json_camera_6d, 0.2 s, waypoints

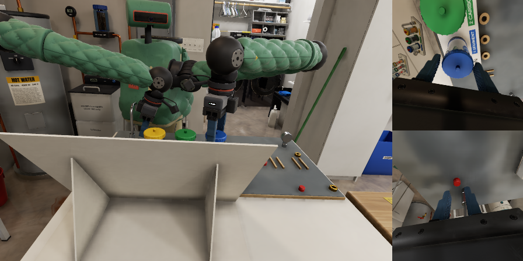R -200 4 783, -37 84 39, 2 43 -90, 28. L 55 12 576, -6 90 44, 42 -38 83, 67. Base. Camera 1314, 6 -90 -43
{"right": {"position": [-0.200, 0.004, 0.783], "rotation": [0.930, 0.321, 0.179, 0.024, 0.432, -0.901], "gripper": 0.028}, "left": {"position": [0.055, 0.012, 0.576], "rotation": [-0.908, -0.228, 0.352, 0.415, -0.377, 0.828], "gripper": 0.067}, "base": [0.000, 0.000, 0.000]}

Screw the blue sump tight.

{"right": {"position": [-0.199, 0.004, 0.783], "rotation": [0.931, 0.323, 0.169, 0.015, 0.428, -0.904], "gripper": 0.028}, "left": {"position": [0.055, 0.013, 0.576], "rotation": [-0.907, -0.229, 0.353, 0.417, -0.376, 0.827], "gripper": 0.046}, "base": [0.000, 0.000, 0.000]}
